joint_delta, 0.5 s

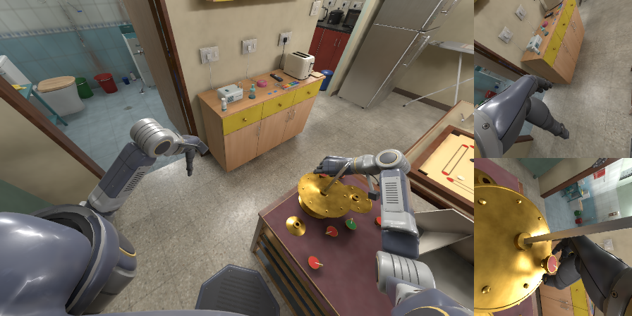R joints 44 44 -38 68 66 -85 -103, 577 -271 958, 42 0 -91, 0 100 0, 32, tips 15 14 124, 15 79 125, 6 44 74, -10 40 64, -22 39 59. L joints 64 52 -66 123 41 -97 33, 442 242 1081, 0 0 -100, -100 0 0, 96, tips 15 12 123, 21 -106 124, 4 -106 125, -13 -107 122, -28 -104 102. Torso joints 672. Base. Head 12 49. Camera 110 16 1529, 64 14 -76, 21 -98 0

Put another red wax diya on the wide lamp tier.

R499537525497483513572502t500499500i500502500m500500501r500500501l500500499 L499500500500500500500500 B500500500
